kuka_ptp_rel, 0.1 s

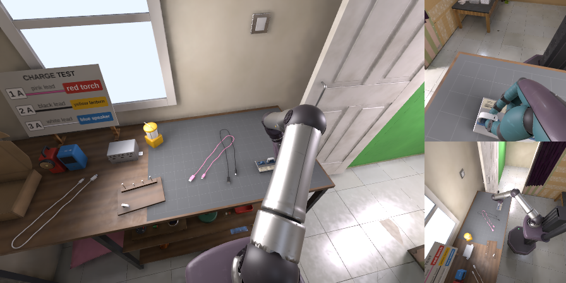R joints 38 68 16 64 130 -73 18, 496 -397 51, 17 -54 -82, -95 13 -27, 0, tips 15 36 125, 16 57 126, 6 44 67, -10 42 59, -22 40 53. Torso joints 704. Base. Camera 19 131 809, 65 -18 -74, -26 -97 0

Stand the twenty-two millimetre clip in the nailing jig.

PTP_REL {A1 -0.02, A2 0.23, A3 -0.03, A4 -0.14, A5 -0.04, A6 0.08, A7 0.05}
